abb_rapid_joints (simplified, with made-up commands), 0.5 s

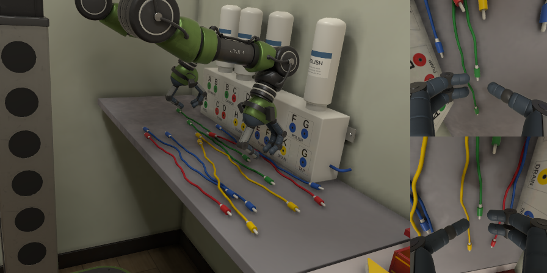R joints 3 -1 83 -10 -111 -6, 410 -269 67, 17 -11 -98, 98 10 16, 26, tips 0 -22 130, 12 21 131, -12 21 131. L joints -13 -1 82 -6 -110 1, 419 169 67, 22 7 -97, -95 25 -19, 26, tips 0 22 130, 12 -21 130, -12 -21 130. Torso joints 821. Base. Camera -193 -993 436, 48 81 -34, 87 -48 9
T_ROB_R: MoveAbsJ [2.7,-1.5,82.6,-10.5,-110.9,-6.4], v10, fine, tool0;
T_ROB_R: g_MoveTo 26.0;
T_ROB_R: Set_thumb [0.0,-22.1,129.8];
T_ROB_R: Set_index [11.5,20.9,130.6];
T_ROB_R: Set_middle [-11.5,21.0,130.6];
T_ROB_L: MoveAbsJ [-13.4,-0.7,82.0,-6.5,-109.9,1.2], v10, fine, tool0;
T_ROB_L: g_MoveTo 25.8;
T_ROB_L: Set_thumb [0.0,21.8,129.6];
T_ROB_L: Set_index [11.5,-21.1,130.4];
T_ROB_L: Set_middle [-11.5,-21.1,130.4];
Set_torso [821.4];
Set_base [0.0,0.0,0.0];

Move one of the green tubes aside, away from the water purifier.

T_ROB_R: MoveAbsJ [4.6,4.0,73.2,-6.2,-110.1,1.7], v80, fine, tool0;
T_ROB_R: g_MoveTo 25.6;
T_ROB_R: Set_thumb [0.0,-22.1,129.9];
T_ROB_R: Set_index [11.5,21.0,130.7];
T_ROB_R: Set_middle [-11.5,21.0,130.7];
T_ROB_L: MoveAbsJ [-12.5,6.3,70.4,-2.0,-110.4,9.3], v100, fine, tool0;
T_ROB_L: g_MoveTo 26.0;
T_ROB_L: Set_thumb [0.0,21.8,129.7];
T_ROB_L: Set_index [11.5,-21.1,130.8];
T_ROB_L: Set_middle [-11.5,-21.1,130.8];
Set_base [-0.1,-0.1,0.0];
